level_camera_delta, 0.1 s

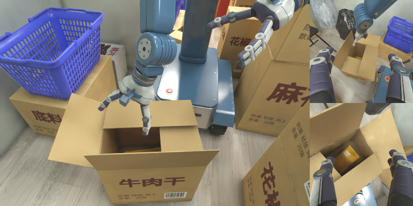R -86 445 363, -39 92 -10, -85 -32 42, 126, tips 0 -75 146, 12 74 147, -12 74 147. L 178 234 436, -82 54 -21, -29 -7 95, 126, tips 0 75 145, 12 -74 147, -12 -74 147. Camera 957, 1 72 69, 100 -1 0

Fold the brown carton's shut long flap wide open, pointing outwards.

R500527500m500500500 L500526500500500500500
